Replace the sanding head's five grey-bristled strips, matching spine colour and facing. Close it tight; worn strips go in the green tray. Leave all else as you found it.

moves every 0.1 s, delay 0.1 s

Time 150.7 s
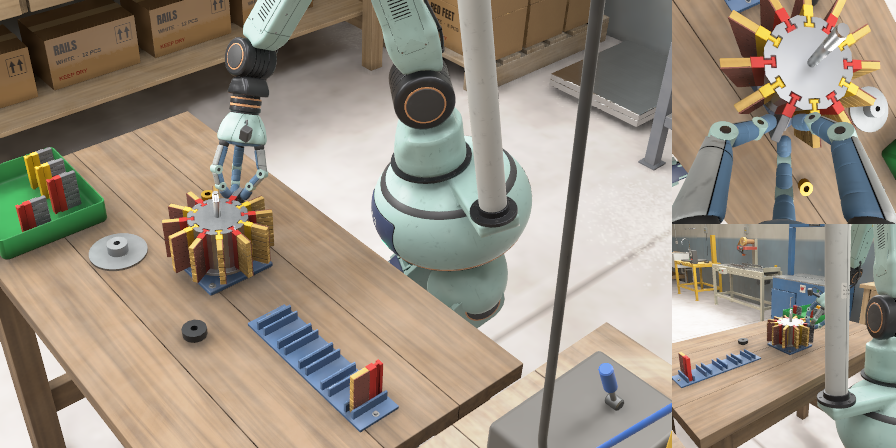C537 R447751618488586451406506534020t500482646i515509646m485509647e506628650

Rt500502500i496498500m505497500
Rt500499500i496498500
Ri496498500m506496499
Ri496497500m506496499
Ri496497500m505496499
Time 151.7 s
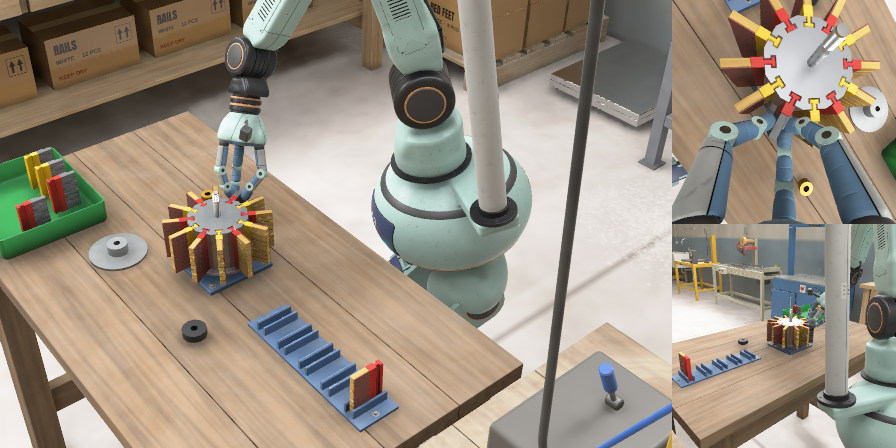C537 R447751618488586451406506535007t500481647i507504646m494504647e506628650

Rt500512495m512492491
hold
R500498500
R500489500
R500479500
R500469500
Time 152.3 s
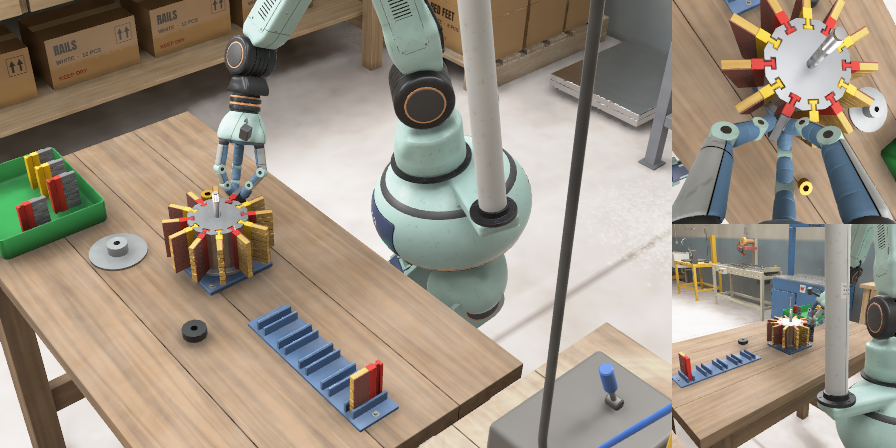C537 R447748618488586451406506535006t500482646i506504645m495504646e510627650

R500461500
R500458500
R499460500
R495464500500501500500
R488470501500502500500
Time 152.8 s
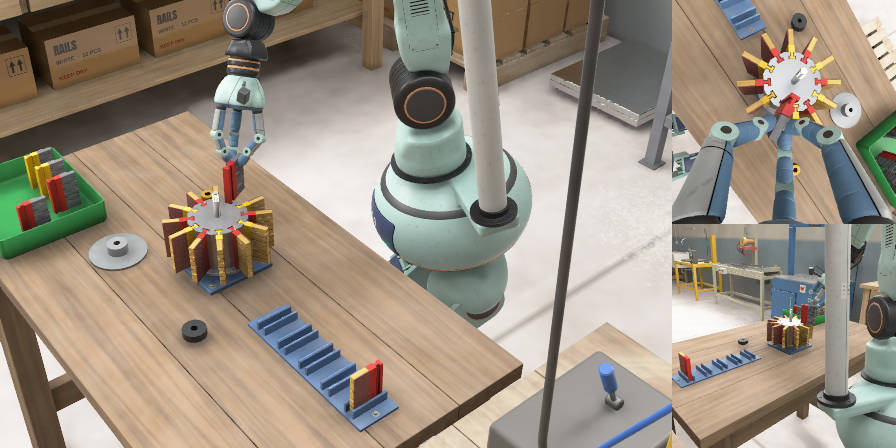C537 R446728618487587452406506535006t500482646i506504645m495504646e526624651

R474484504499504499500
R461498507499507499500
R448507509500510500500
R442511510500511501500
R439513511500512501500
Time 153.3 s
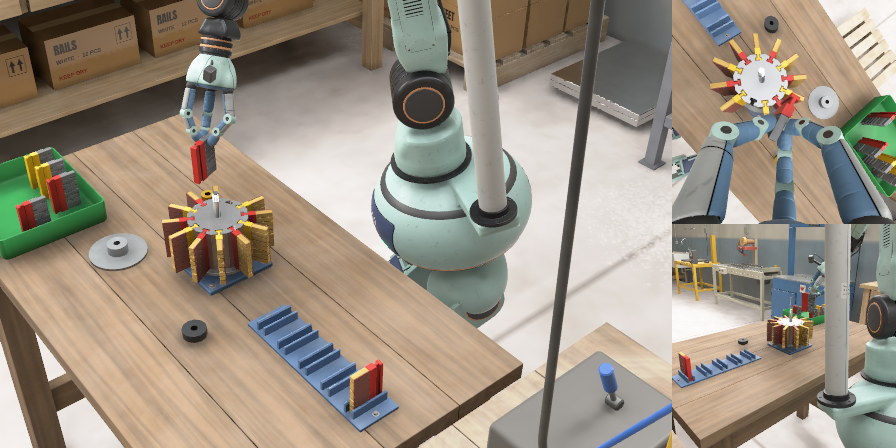C537 R427723621482587453411507546006t500482646i506504645m495504646e510627650

R438513511500512501500
R438512511500512501500
R439512511500512501500
R439512511500513501500
R440512510500512501500
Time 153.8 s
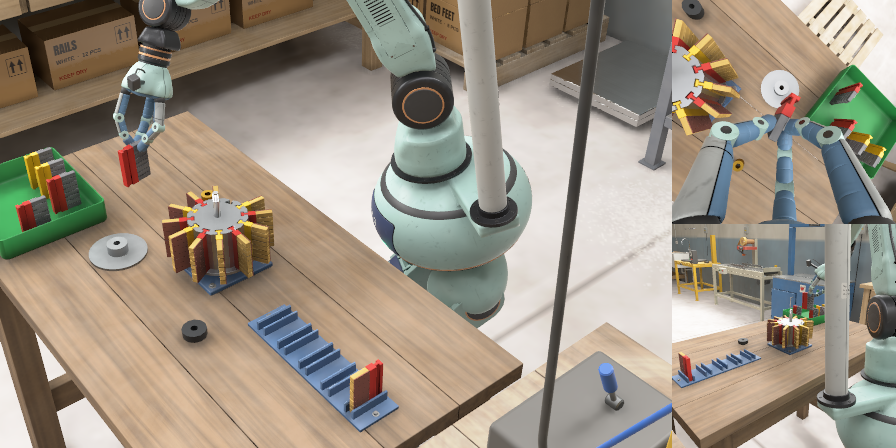C537 R394730627473587458423507564006t500482646i506504645m495504646e485638651

R443511509500511501500
R447511509501511501500
R459508507501509502500
R473505504500506502500
R487502502
